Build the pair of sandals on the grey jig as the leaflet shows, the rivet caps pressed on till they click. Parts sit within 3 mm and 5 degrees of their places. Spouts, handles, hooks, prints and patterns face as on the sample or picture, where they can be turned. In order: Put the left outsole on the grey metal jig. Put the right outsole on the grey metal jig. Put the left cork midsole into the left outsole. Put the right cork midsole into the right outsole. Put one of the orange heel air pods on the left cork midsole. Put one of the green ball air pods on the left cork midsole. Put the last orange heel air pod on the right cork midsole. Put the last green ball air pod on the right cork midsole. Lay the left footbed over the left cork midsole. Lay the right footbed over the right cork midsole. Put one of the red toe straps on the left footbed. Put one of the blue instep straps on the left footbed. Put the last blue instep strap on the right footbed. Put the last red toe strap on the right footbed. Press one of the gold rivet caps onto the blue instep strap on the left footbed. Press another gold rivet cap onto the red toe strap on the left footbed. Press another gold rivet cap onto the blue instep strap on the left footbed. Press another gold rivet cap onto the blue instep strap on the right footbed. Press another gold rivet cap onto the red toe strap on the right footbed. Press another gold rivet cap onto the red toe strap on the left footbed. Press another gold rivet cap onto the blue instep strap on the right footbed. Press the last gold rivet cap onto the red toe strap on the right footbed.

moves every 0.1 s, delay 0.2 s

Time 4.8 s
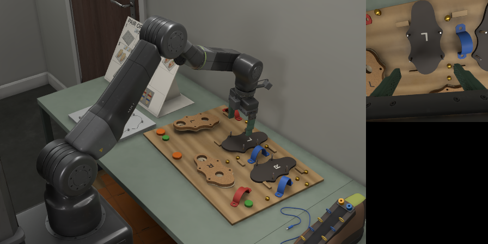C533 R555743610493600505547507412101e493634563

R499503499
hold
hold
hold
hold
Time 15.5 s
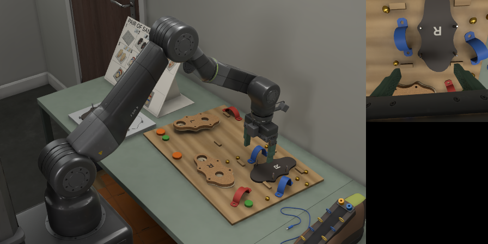C533 R572744571499600500554500416101e503629546

R500503499
hold
hold
R499499500500501500500
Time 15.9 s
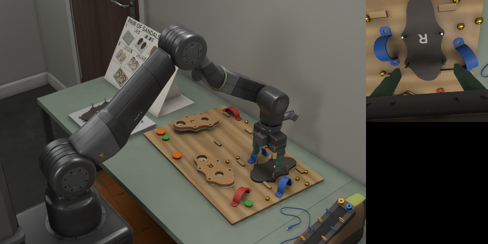C533 R574747570500600500554500416101e505631546

hold
R498504501
R498513502
R498519502
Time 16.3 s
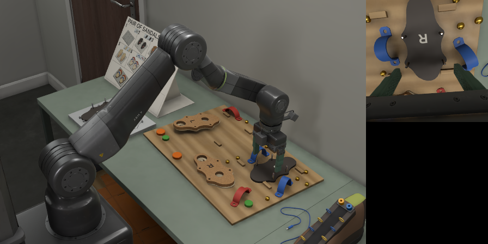C533 R574747571500600500553500415101e505631546

R499520501
R499515500
R499510499
R499506499500500500460
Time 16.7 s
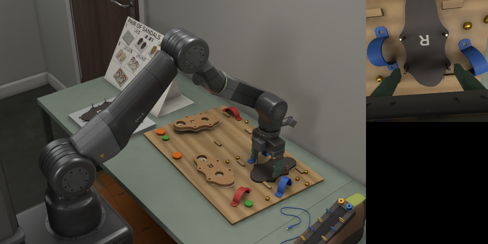C533 R573756571500600500553500415101e507636548

R499503499500500500460
R499500500500500500460
hold
R499499500500500500460
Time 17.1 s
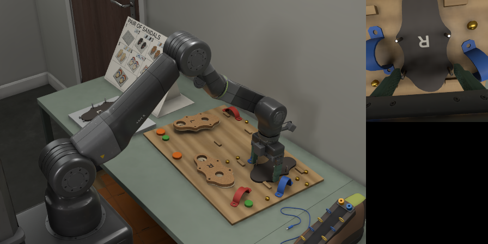C533 R573757571500600500553500415088e508637548

R500499499500500500490
R499499499500500500490
R499499500500500500490
hold
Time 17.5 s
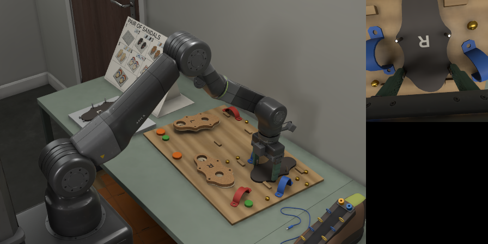C533 R573757571500600500553500415087e508637548

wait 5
R498500500
hold
hold
R499499500
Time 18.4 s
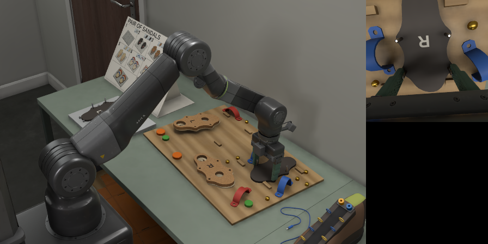C533 R573757571500600500553500415087e508637548

hold
R499498500
R499488500
R498475500500499500500
R493458502500495499500
R485447506500490500500
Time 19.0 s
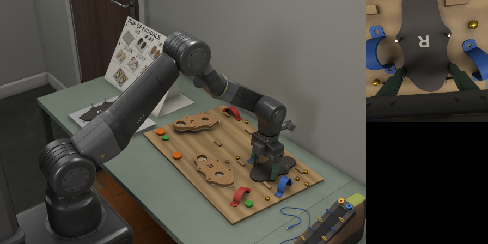C533 R573754572499600500553500415087e506634547

R473446512500482500500
R461454517500473500500
R451465521500465500500
R445476523500460500500
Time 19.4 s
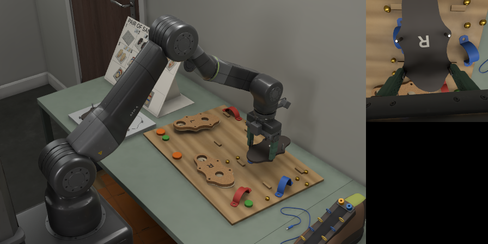C533 R565733575500600500570500429087e493619545

R442487525500458500500
R441493526500457501500
R441497527500457501500
R441499527500457500500
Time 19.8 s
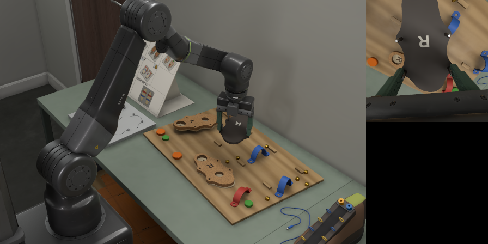C533 R537724587500600500600500490087e476608547

R441500529500457500500
R443499531501457501500
R445499532501457501500
R446499534501457500500
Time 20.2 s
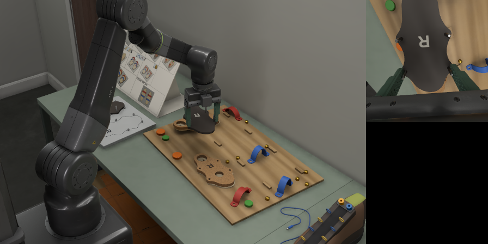C533 R512724600500600499585500553087e462605551

R446499536500457500500
R447499538500457501500
R449499540500456501500
R451500541501457500500
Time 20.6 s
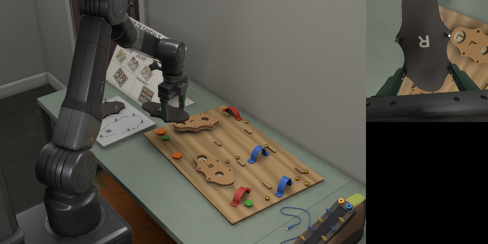C533 R488724616500600499534501594087e451605557

R452503541501457500500
R453508541501458501500
R455518540500463501500
R460529536500470501500
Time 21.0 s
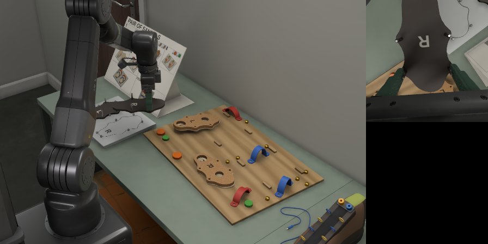C533 R469725632501600500477501597087e440610566

R470542527501479500500
R480549517501486500500
R491543507501493501500
R498530501
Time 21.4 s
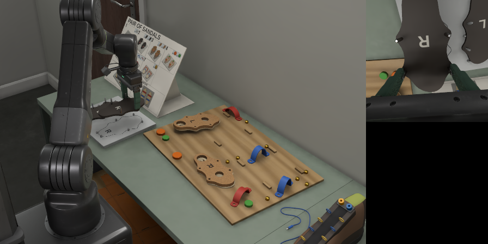C533 R453743647500600499439501579087e434623580

R500514499501500500500
hold
hold
hold
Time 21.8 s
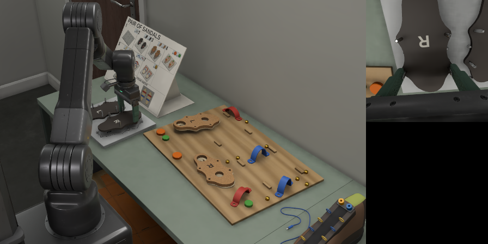C533 R452752648500600500437500578087e434628584

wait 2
R501499498
hold
R501498498
hold
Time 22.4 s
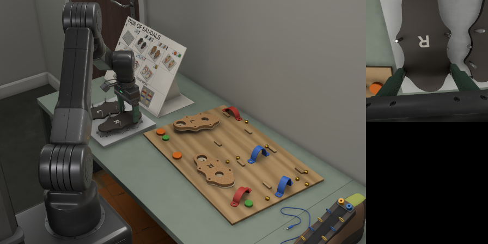C533 R452752648500600500437500578087e434628584

hold
hold
R499505499
R498510499500501500500
R499509499
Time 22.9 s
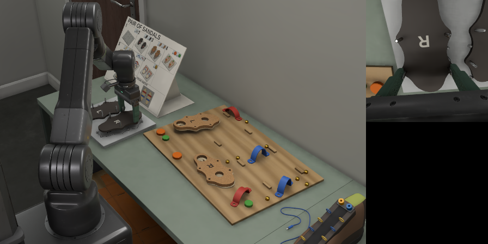C533 R453751648500600500437500578087e434628584

R500506499
R500504499
R500503499500500500513
hold
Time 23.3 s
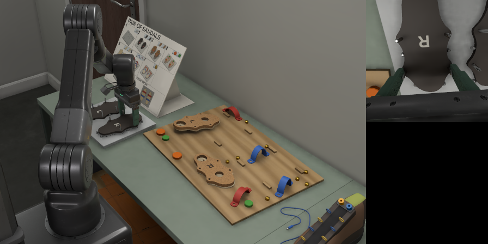C533 R452756648500600500438500578087e434630586

hold
hold
hold
hold
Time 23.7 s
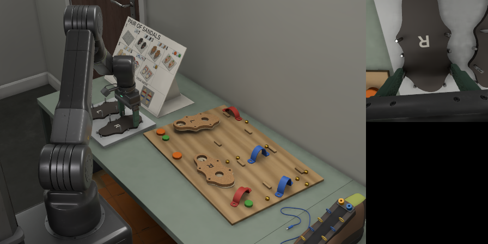C533 R452756648500600500438500578100e434631586

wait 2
R499486499
R500473499
R504464498
R512464498500501500492
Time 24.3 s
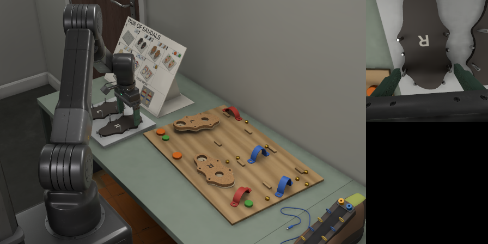C533 R452751648500600500438500578100e434628584

R530473497499502501500
R548485496499504501500
R557495496499506502500
R559499495499506502500
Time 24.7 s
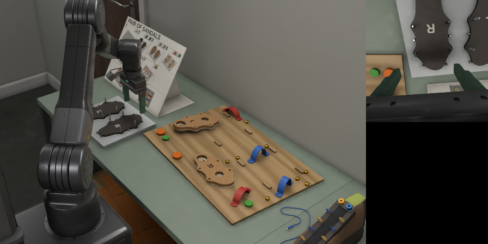C533 R468739647499600499442500581092e441623579

R559500495498506502500
R559500495498507502500
R559501495498507502500
R559502495499507502500
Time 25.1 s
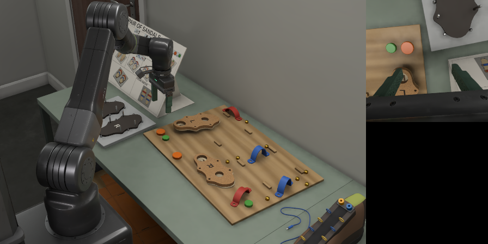C533 R494740646495600496450500587092e456628581

R557507495499506501500
R551512495499504501500
R533516496499502501500
R515516497500501500500
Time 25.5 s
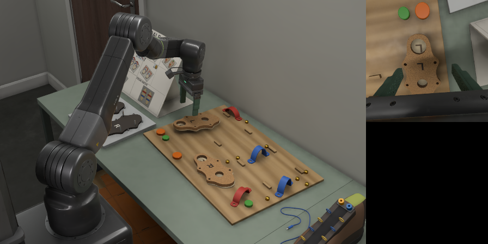C533 R515743644492600495456501590092e471639582

R503510498
hold
hold
R500499499
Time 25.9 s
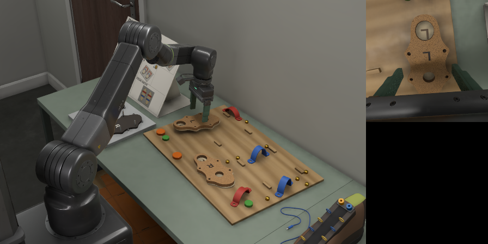C533 R519748644492600495457501590092e474643583

R500501499
R499509499
R498518499
R498518498
R498513498500501500460
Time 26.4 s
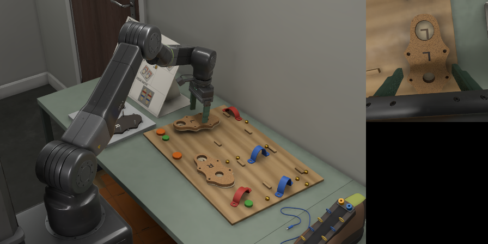C533 R519751644492600495457501590092e474645584

R499506498500501499460
R499503498500500500460
hold
R500499499500500500460
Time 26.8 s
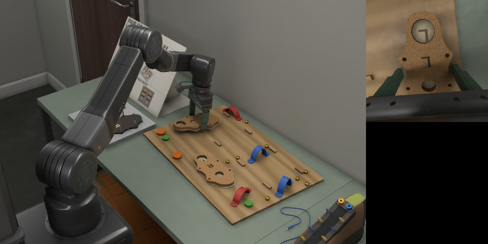C533 R518756644492600495458501591079e474647585

R500499499500500500490
R500499499500500500490
R500499498500500500490
hold
hold
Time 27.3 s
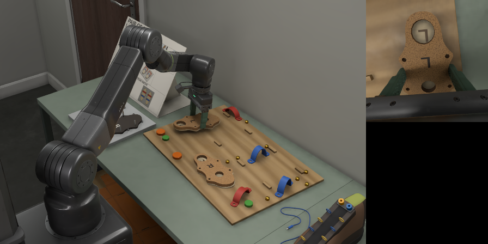C533 R519756644492600495458501591079e474647585

R500499499
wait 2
R499489499
R496478499
R482469496501499500500
R465467492501498499500
R451473489501497499500
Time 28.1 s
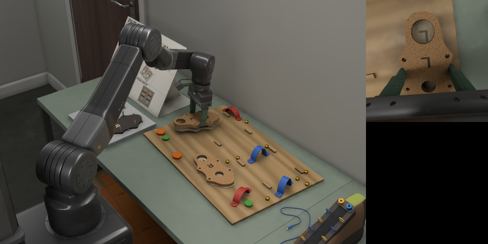C533 R517750643492600495457501591079e472641583

R444483488501496499500
R441490492501495499500
R440493497501495499500
R440495505501495499500
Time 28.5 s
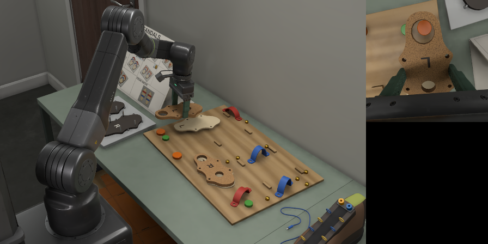C533 R495741639494600496453500588079e457625578

R441495512501495499500
R442496518501495499500
R443497522501496499500
R445498526501496499500
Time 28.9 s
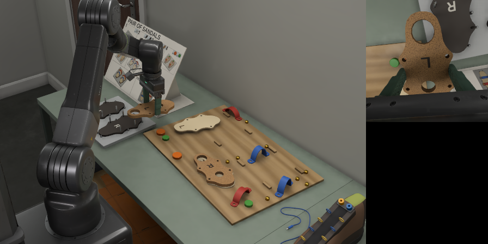C533 R469739643497600497446500584079e442622578

R447498529502495499500
R448499531502495499500
R449501532501496499500
R454506530501497499500
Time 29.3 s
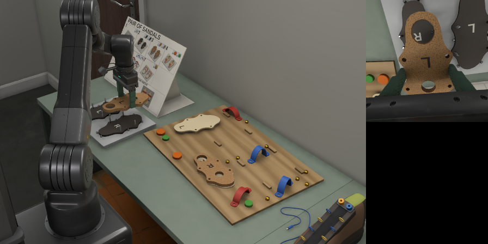C533 R442738657499600499440500580079e428626583

R460512525501498500500
R476517515
R491518505
R499511500
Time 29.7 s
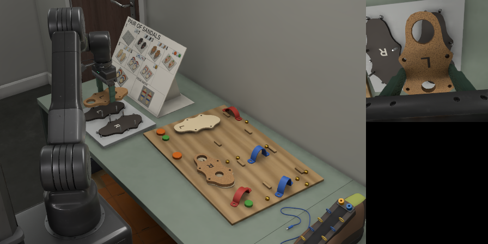C533 R426744668500600499437501578079e419636589

hold
hold
hold
R499504499
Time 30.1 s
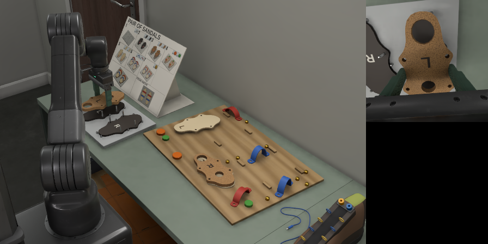C533 R425747668500600500437500578079e419638590

R498508499501500499500
R499509498
R500507498
R500510499
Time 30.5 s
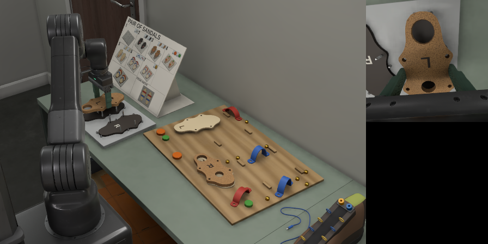C533 R425750668501600500437500578079e418639591

R499513500
R499512499
R500508499500500500512
hold
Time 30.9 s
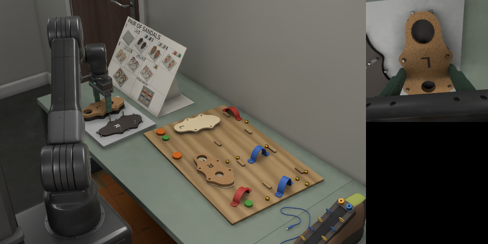C533 R425755668501600500437500578079e418642593

hold
hold
hold
hold
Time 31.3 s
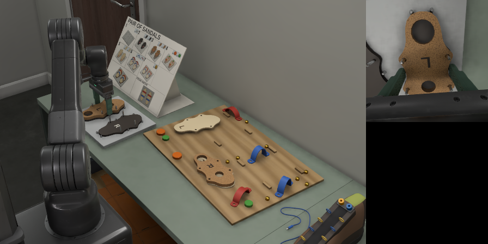C533 R425756668500600500437500578091e418643593

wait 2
R502487497
R506475493500501500500
R520472481500504500500
R535479467500508500500
